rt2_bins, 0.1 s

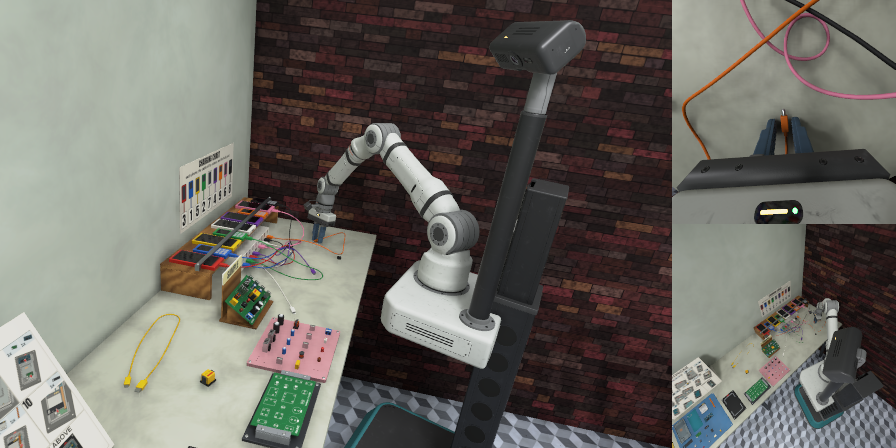R 629 -261 813, 3 12 -99, 97 -24 0, 22. Base. Camera -156 1207 1549, 40 -84 -37, -87 -47 12

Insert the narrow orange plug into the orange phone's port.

0 128 128 128 128 128 128 250 128 128 128
